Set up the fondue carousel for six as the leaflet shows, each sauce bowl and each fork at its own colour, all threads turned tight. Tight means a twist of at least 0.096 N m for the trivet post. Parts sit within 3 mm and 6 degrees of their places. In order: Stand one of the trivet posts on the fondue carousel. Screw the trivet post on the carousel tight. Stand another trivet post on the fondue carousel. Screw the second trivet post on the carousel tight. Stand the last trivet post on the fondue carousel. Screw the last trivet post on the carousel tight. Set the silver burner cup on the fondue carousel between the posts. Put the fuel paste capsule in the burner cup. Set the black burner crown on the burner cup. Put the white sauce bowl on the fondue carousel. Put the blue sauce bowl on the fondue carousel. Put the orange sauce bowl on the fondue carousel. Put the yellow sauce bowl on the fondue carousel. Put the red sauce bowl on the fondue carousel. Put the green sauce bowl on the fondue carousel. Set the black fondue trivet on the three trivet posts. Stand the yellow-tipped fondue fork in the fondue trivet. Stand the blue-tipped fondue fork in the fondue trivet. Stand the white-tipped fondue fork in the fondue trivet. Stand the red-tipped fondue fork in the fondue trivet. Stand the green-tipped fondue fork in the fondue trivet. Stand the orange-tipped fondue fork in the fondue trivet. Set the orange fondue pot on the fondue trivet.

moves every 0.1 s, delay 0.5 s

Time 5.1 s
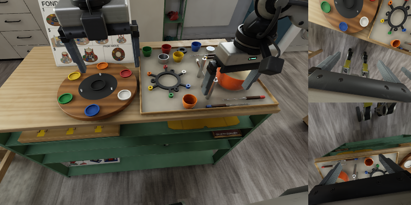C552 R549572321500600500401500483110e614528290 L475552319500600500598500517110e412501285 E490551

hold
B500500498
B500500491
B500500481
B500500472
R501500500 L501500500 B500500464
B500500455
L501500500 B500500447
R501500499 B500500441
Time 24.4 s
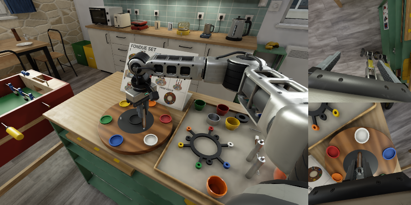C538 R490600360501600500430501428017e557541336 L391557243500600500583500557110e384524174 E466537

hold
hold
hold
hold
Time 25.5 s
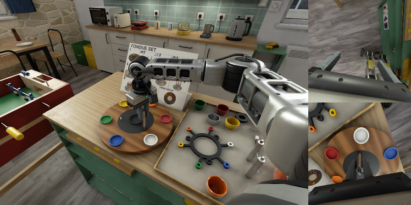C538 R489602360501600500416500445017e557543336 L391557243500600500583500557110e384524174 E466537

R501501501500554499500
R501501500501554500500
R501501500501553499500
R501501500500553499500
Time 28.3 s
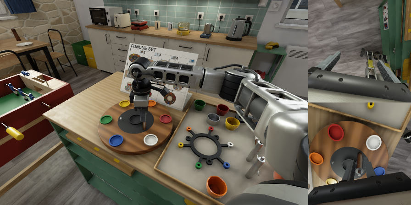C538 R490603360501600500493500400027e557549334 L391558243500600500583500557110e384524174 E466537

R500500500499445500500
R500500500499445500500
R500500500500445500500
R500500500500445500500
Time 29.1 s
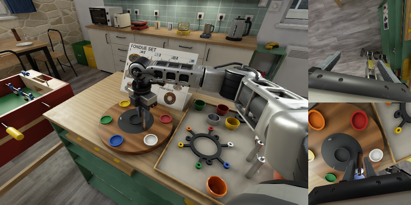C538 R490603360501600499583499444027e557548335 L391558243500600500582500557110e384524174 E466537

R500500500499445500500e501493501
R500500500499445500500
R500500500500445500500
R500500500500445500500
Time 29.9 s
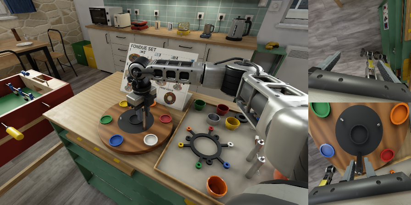C538 R490603360501600500549500587027e557545335 L391557243500600500582500557110e384524174 E466537

R500500500500444500500
R500500500500444500500
R500500500500445500500
R500500500499445500500
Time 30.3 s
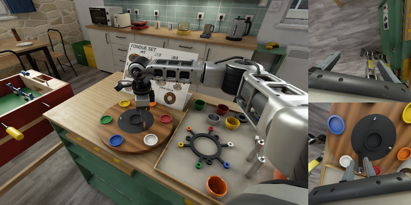C538 R490603360501600500470500595027e557544335 L391557243500600500582500557110e384524174 E466537

R500500500499445500500
R500500500500445500500
R500500500500449500500
R500500500500468500500
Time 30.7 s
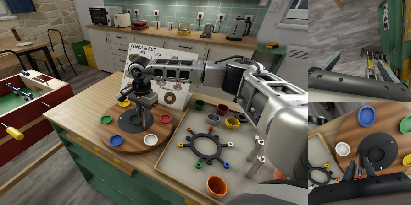C538 R490603360501600500409501542027e557543335 L391557243500600500583500557110e384524174 E466537

R500500500500488500500
hold
hold
R500500500500501500473
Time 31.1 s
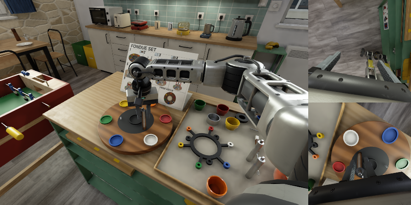C538 R490603360501600500407501462027e557543335 L391557243500600500583500557110e384524174 E466537

hold
hold
hold
R500500500500504500500
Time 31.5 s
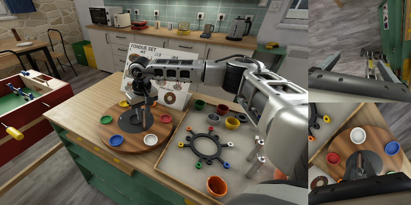C538 R490603360501600500416501445027e557543335 L391557243500600500582500557110e384524174 E466537

R500500500500523500500
R500500500500543500500e500499500
R500500500500553500500
R500500500500555500500
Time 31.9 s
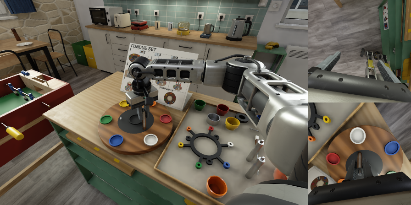C538 R490603360500600500416501446017e557543335 L391557243500600500582500557110e384524174 E466537

R501500500500555500500
R501500501500555500500
R501500501500555500500
R501500500501555499500
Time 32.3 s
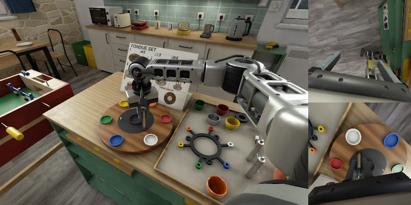C538 R490603360500600500401500486017e557543335 L391557243500600500582500557110e384524174 E466537

R501500500501555499500
R502501500500555500500e501500500
R502501500500555499500
R502501500500556499500
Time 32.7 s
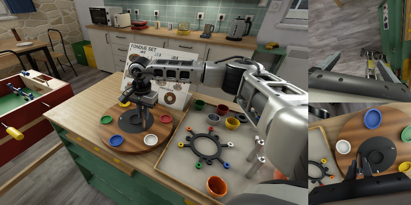C538 R489603360500600500429500570017e557544335 L391558243500600500583500557110e384524174 E466537

R502501500500556499500
R502501499500555499500
R502501499500555499500
R502501499500555499500
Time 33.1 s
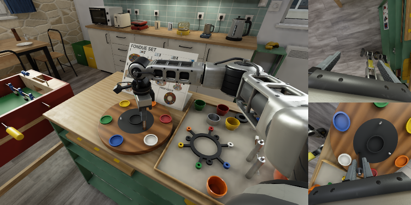C538 R489603360500600500493500600017e557545335 L391558243500600500582500557110e384524174 E466537

R502501499500555499500
R501501499500555499500
R501501499500555499500e500500500
R501501499500555499500
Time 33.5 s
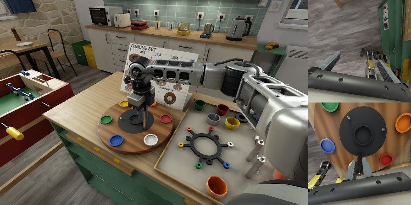C538 R489603360500600500576500565017e557546335 L391558243500600500582500557110e384524174 E466537

R501501499500555499500
R501501499500555499500
R501501499500555499500
R500501499500555499500
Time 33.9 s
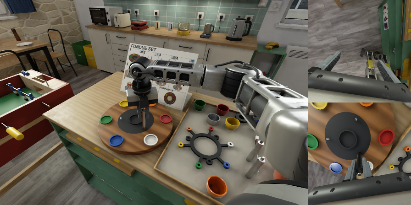C538 R489603361500600500600500499017e557547335 L391557243500600500583500557110e384524174 E466537

R500501499500555499500
R500501499500551499510
R500501499500532499500
R500500500500512500500
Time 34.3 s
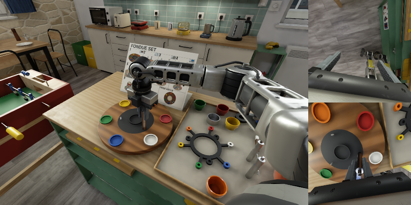C538 R490603361500600500567500426017e557548335 L391557243500600500582500557110e384524174 E466537

R500499501
R500499501500496500500
R500500500500477500500
R500500500500457500500
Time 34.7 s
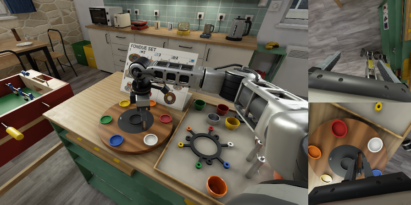C538 R490603360501600500498500400027e557550334 L391557243500600500583500557110e384524174 E466537

R500500500500447500500
R500500500500445500500e501494501
R500500500500445500500
R500499500500445500500
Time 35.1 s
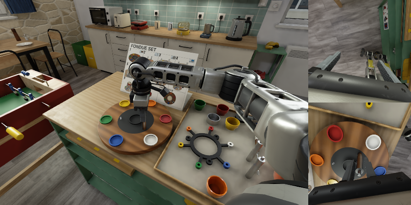C538 R490603360501600500507500400027e557550334 L391557243500600500583500557110e384524174 E466537

R500500500499445500500
R500500500499445500500
R500500500500444500500
R500500500500444500500
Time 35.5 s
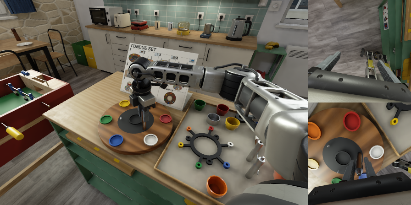C538 R490603360501600500570500429027e557548335 L391557243500600500583500557110e384524174 E466537

R500500500500445500500
R499500500500445500500
R500500500500445500500
R500500500499445500500
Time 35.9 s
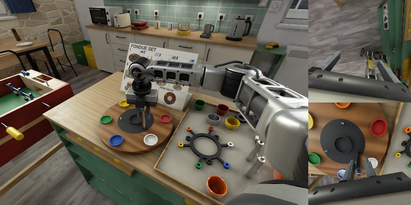C538 R490603360501600500600499503027e557547335 L391557243500600500583500557110e384524174 E466537

R500500500499445500500
R500500500500445500500e500494501
R500500500500445500500
R500500500499445500500
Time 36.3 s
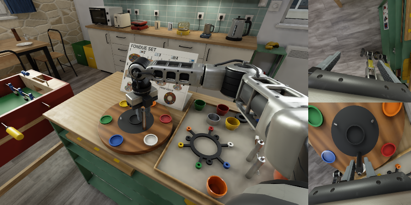C538 R490603360501600500557499582027e557546335 L391557243500600500582500557110e384524174 E466537

R500500500499445500500
R500500500500445500500
R500500500500445500500
R500500500499445500500
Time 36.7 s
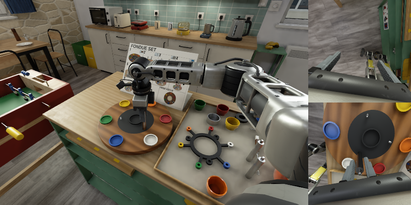C538 R490603360501600500489500599027e557544335 L391557243500600500582500557110e384524174 E466537

R500500500499445500500
R500500500500445500500
R500500500500445500500
R500500500500449500500
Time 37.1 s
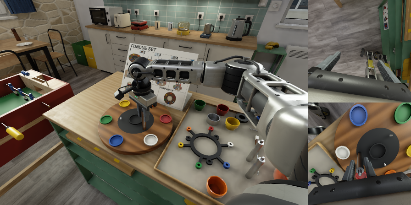C538 R490604360501600500420501560027e557544335 L391557243500600500583500557110e384524174 E466537

R500500500499468500500
R500500500499488500500
R500500500500498500500
hold
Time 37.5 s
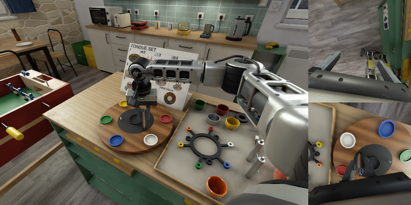C538 R490603360501600500404501472027e557543335 L391557243500600500582500557110e384524174 E466537

R500500500500500500473
hold
hold
hold
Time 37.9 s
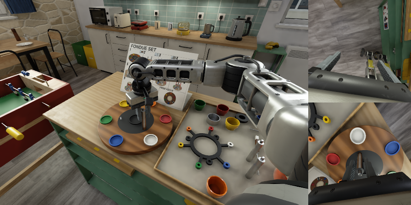C538 R490603360501600500416500445027e557543335 L391557243500600500582500557110e384524174 E466537

R500500500500504500500
R500500500500523500500
R500500500500544500500
R500500500500553500500e501498500
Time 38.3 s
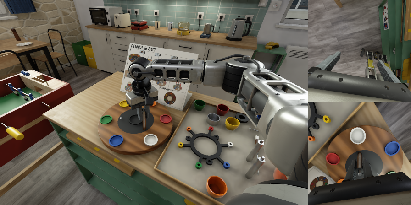C538 R490603360501600500416500445017e557543335 L391557243500600500582500557110e384524174 E466537

R501500500501555500500
R501500500501555500500
R501500501500555500500
R501500501501555499500
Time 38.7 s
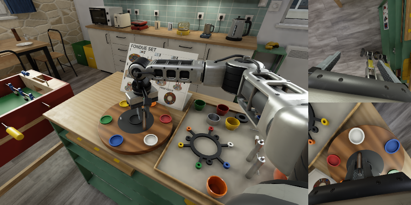C538 R490603360501600500406500466017e557543335 L391557243500600500582500557110e384524174 E466537

R501500500501555499500
R501500500501555499500
R502500500500556499500
R502500500500556499500
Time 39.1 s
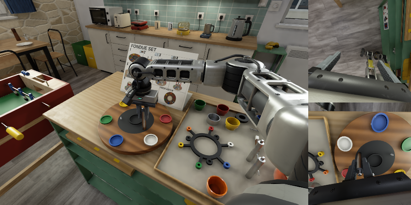C538 R489603360500600500411500545017e557543335 L391557243500600500582500557110e384524174 E466537

R502500500500555499500
R502500500500555499500
R502500499500555499500
R502500499500555499500
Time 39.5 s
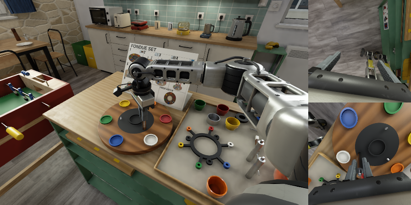C538 R489603360500600500473500596017e557545335 L391557243500600500582500557110e384524174 E466537

R502500499500555499500e500500500
R501500499500555499500
R501500499500555499500
R501500499500555499500
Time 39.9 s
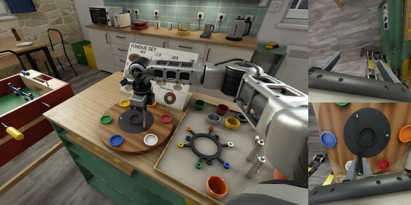C538 R489603360500600500561500579017e557546335 L391557243500600500583500557110e384524174 E466537

R501500499500555499500
R501500499500555499500
R501500499500555499500
R501500499500555499500e499500500
